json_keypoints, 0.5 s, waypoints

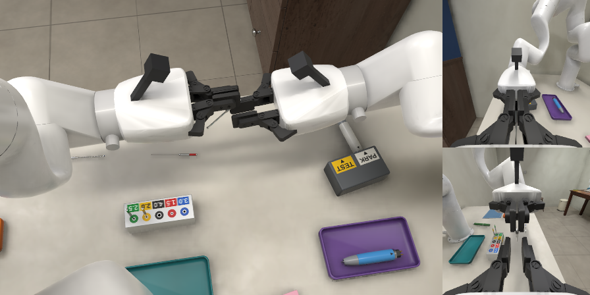R 407 107 183, -12 99 -11, 99 12 -4, 18. L 405 145 228, 12 -99 3, -99 -12 4, 3. Camera 77 166 768, 42 -2 -91, -5 -100 0
{"right": {"points": [421.3, -10.9, 195.7, 387.9, 105.2, 183.4, 425.7, 109.7, 181.9]}, "left": {"points": [391.4, 264.3, 224.5, 394.0, 143.9, 228.3, 416.7, 146.5, 227.4]}}

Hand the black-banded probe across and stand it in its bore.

{"right": {"points": [422.2, -2.8, 211.2, 388.9, 112.5, 192.5, 426.6, 116.9, 190.9]}, "left": {"points": [391.5, 264.4, 224.8, 395.4, 144.1, 228.3, 415.3, 146.3, 227.5]}}
